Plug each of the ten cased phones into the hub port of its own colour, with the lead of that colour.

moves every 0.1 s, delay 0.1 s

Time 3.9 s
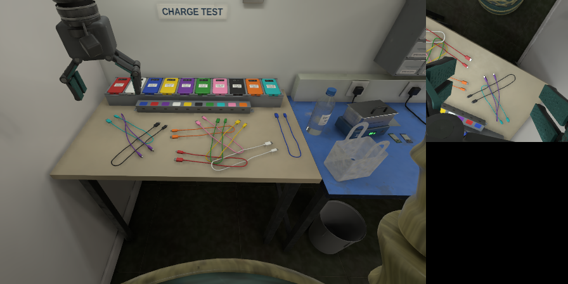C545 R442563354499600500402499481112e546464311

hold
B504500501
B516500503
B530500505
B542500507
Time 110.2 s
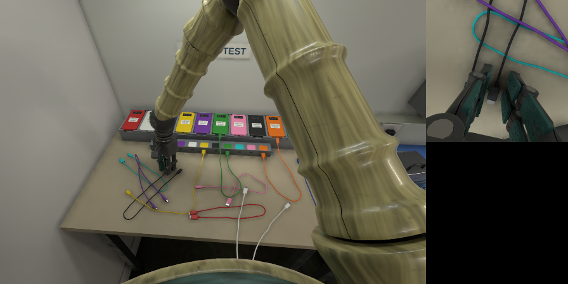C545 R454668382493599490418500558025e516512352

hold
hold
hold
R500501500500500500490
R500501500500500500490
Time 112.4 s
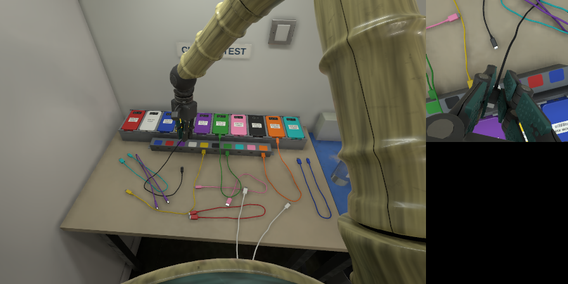C545 R474636401492599490419500559014e543496347

R514450509499501500500
R509448504
R503446498499501500500
R497446492e510477477
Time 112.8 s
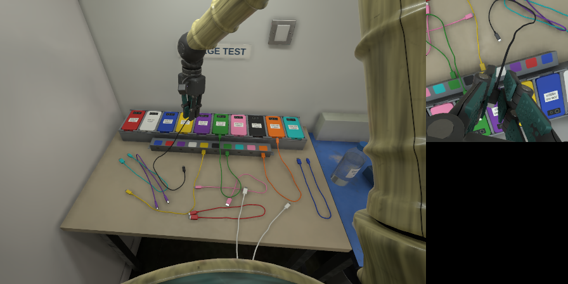C545 R481611406492599489420500560014e554485338

R493448488500501500500e508479477
R492450485500502500500e506479476
R490450483
R489449483499501500500
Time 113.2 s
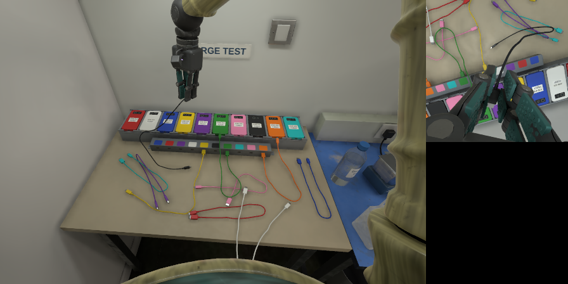C545 R479591401492599490421500561014e556478330

R488449483
R489450483499501500500e503484478
R490450483e504486479
R490450483499501501500e502487479
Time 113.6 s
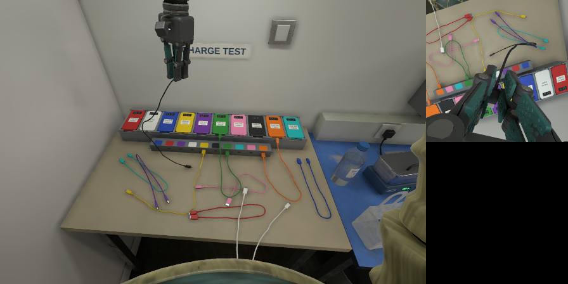C545 R474566393491599489422500562014e557468317

R489450482e500487479
R488450482499501500500e499488480
R489450482e497489481
R490452484e497490482
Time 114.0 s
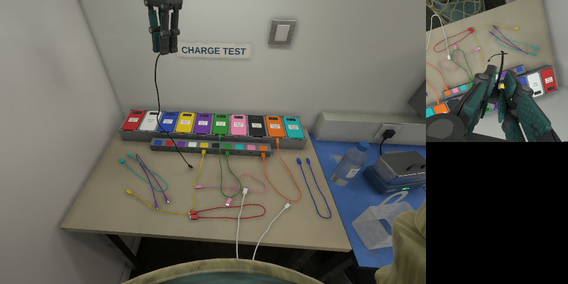C545 R469544385491599489423500563014e557462307

R490455485e496491484
R492465488e496494488
R494476492
R497489496
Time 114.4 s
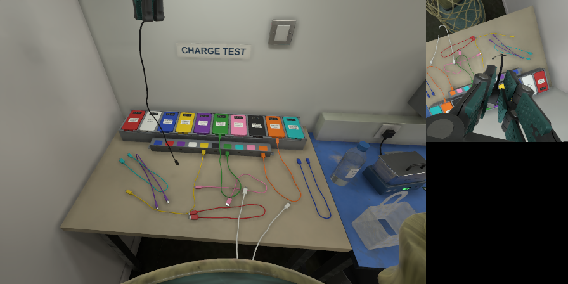C545 R466527380491599489423500563014e556459302

hold
hold
R500500500
hold
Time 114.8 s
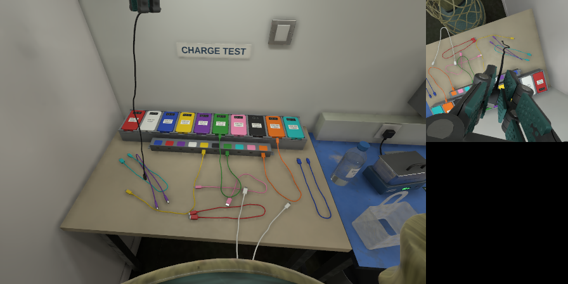C545 R465524378491599488423500563014e555459301

hold
hold
hold
hold
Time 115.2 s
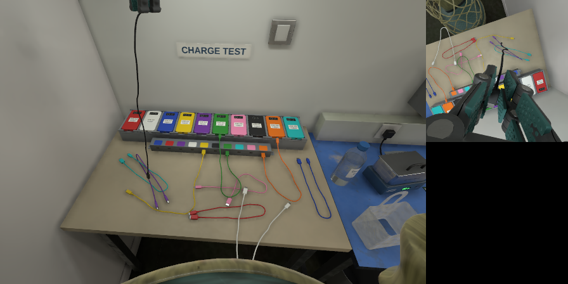C545 R465524378491599488423500563014e555459301

hold
hold
hold
hold
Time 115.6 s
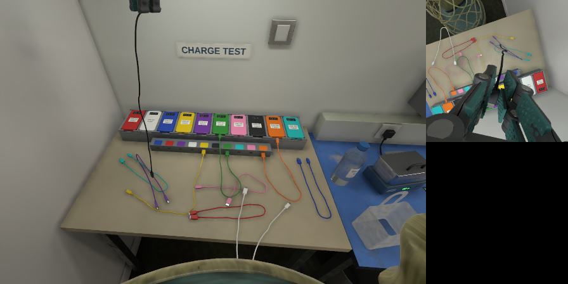C545 R465524378491599488423500563014e555459301

hold
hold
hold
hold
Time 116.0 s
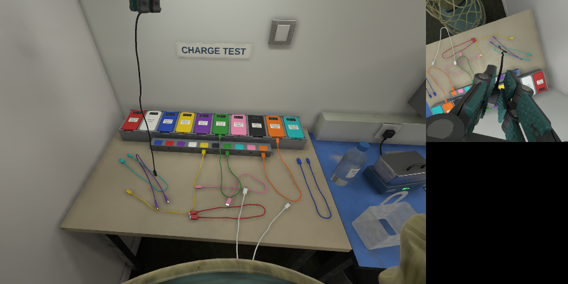C545 R465524378491599488423500563014e555459301

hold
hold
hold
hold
